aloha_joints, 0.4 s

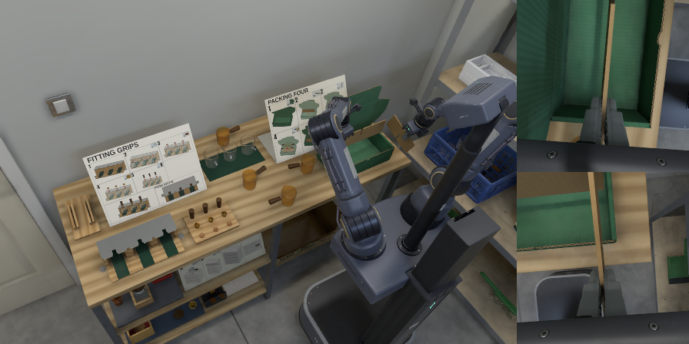R joints 7 -4 0 130 -28 37 10, 355 -280 1061, 29 0 -96, 1 -100 0, 3. L joints -13 49 22 85 -26 53 -45, 488 -53 1021, 0 -27 -96, -100 -1 0, 3. Torso joints 589. Base. Camera -431 913 2323, 54 -33 -77, -47 -88 5
[-0.221, 0.847, 0.385, 1.489, -0.450, 0.932, -0.783, 0.03, 0.127, -0.069, 0.007, 2.269, -0.497, 0.647, 0.174, 0.03, 0.589, 0.000, 0.000, 0.000]

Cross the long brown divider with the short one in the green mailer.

[-0.204, 0.907, 0.360, 1.525, -0.486, 0.838, -0.776, 0.00, 0.099, -0.006, 0.041, 2.219, -0.507, 0.697, 0.243, 0.00, 0.589, 0.000, 0.000, 0.000]
